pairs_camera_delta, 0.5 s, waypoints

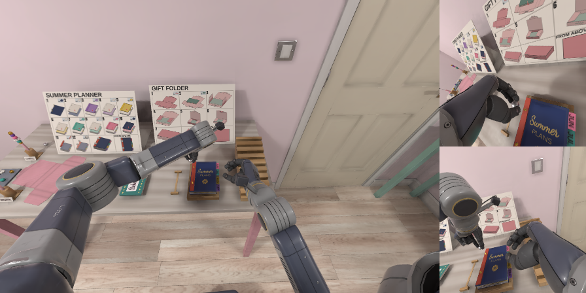R 27 85 606, -66 12 74, 41 -77 49, 13, tips 15 33 124, 24 61 126, 6 61 125, -10 40 66, -21 39 60. L -119 48 740, 0 71 71, 71 50 -50, 10, tips 15 -33 124, 24 -56 125, 6 -60 126, -10 -43 56, -22 -42 51. Base. Camera 665, 0 -71 -70

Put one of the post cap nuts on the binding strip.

R: position x=-1 y=+0 z=+0 rotation rx=-0.5 ry=+0.3 rz=+0.6 grip=+1 thumb thumb_x=+0 thumb_y=-1 thumb_z=+0 index index_x=+0 index_y=+0 index_z=+0 middle middle_x=+0 middle_y=+0 middle_z=+0 ring ring_x=+0 ring_y=+0 ring_z=-1 little little_x=+0 little_y=+0 little_z=+0 | L: position x=+8 y=+10 z=+4 rotation rx=-0.2 ry=-0.1 rz=-0.1 grip=-10 thumb thumb_x=+0 thumb_y=-10 thumb_z=-3 index index_x=-1 index_y=+2 index_z=-1 middle middle_x=+0 middle_y=+7 middle_z=-2 ring ring_x=+1 ring_y=+1 ring_z=+1 little little_x=+1 little_y=+1 little_z=+1 | base forward=+0 left=-1 turn_left=+0.0
